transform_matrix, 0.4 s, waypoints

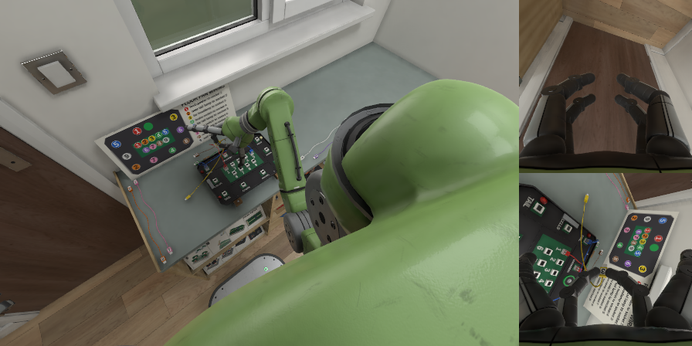R 490 -171 189, 46 52 -72, 58 44 69, 126, tips 18 -98 131, 18 103 128, -18 6 144, -18 -16 147. L 426 495 147, 48 13 -87, -27 96 0, 30, tips 18 23 147, 18 -23 146, -18 -23 147, -18 23 147. Base. Camera 85 -39 731, 39 -29 -87, -60 -80 0
right matrix: -0.672 0.579 0.462 0.490 0.734 0.437 0.519 -0.171 0.099 0.688 -0.719 0.189; gripper: 0.126; thumb: 0.018 -0.098 0.131; index: 0.018 0.103 0.128; middle: -0.018 0.006 0.144; ring: -0.018 -0.016 0.147
left matrix: -0.834 -0.271 0.480 0.426 -0.237 0.963 0.131 0.495 -0.498 -0.004 -0.867 0.147; gripper: 0.030; thumb: 0.018 0.023 0.147; index: 0.018 -0.023 0.146; middle: -0.018 -0.023 0.147; ring: -0.018 0.023 0.147
base: 0.000 0.000 0.000

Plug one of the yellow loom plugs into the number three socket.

right matrix: -0.780 0.414 0.470 0.483 0.599 0.713 0.364 -0.191 -0.184 0.565 -0.804 0.167; middle: -0.018 -0.007 0.137; ring: -0.018 -0.003 0.141
left matrix: -0.838 -0.258 0.480 0.426 -0.225 0.966 0.125 0.496 -0.496 -0.004 -0.868 0.147; gripper: 0.029; index: 0.018 -0.023 0.147; middle: -0.018 -0.024 0.147; ring: -0.018 0.022 0.147
